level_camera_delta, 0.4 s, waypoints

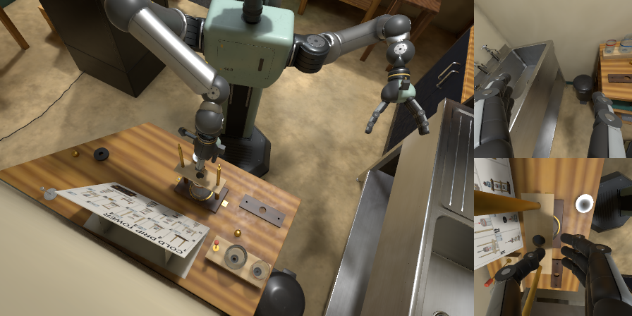R -35 828 408, -6 100 -4, 36 6 93, 25, tips 0 -22 145, 23 21 147, 0 21 147, -23 21 147. L 551 656 462, 0 48 -88, -89 39 22, 126, tips 0 76 145, 23 -74 147, 0 -74 147, -23 -74 147. Base. Camera 1039, 8 89 46, 100 -9 0

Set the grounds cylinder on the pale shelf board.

R487430455490460527500t500500500i500500500m500500500r500500500 L500500500500500500500 B500500500
